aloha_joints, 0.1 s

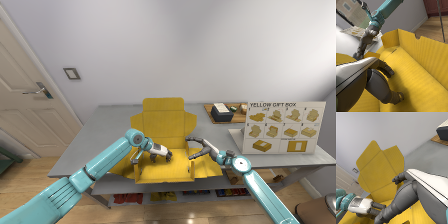R joints 0 25 -10 100 93 -38 19, 442 -126 109, 5 99 -15, 99 -7 -15, 96, tips 15 -12 123, 22 105 124, 6 108 125. L joints 39 17 -50 84 62 -69 -45, 431 19 17, 1 0 -100, -6 100 0, 56, tips 16 -11 124, 21 -82 125, 4 -82 125. Torso joints 385. Base. Camera 127 -4 603, 77 -4 -63, -5 -100 0
[0.683, 0.300, -0.875, 1.475, 1.084, -1.197, -0.794, 0.58, 0.016, -0.011, 0.124, 0.021, -0.082, 0.125, 0.004, -0.082, 0.125, -0.001, 0.444, -0.173, 1.751, 1.628, -0.671, 0.334, 1.00, 0.015, -0.012, 0.123, 0.022, 0.105, 0.124, 0.006, 0.108, 0.125, 0.385, 0.000, 0.000, 0.000]

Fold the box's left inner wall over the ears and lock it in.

[0.672, 0.299, -0.881, 1.446, 1.081, -1.182, -0.816, 0.58, 0.015, -0.013, 0.124, 0.021, -0.082, 0.125, 0.004, -0.082, 0.125, -0.073, 0.451, -0.163, 1.808, 1.626, -0.658, 0.329, 1.00, 0.015, -0.012, 0.123, 0.021, 0.106, 0.124, 0.003, 0.105, 0.126, 0.385, 0.000, 0.000, 0.000]
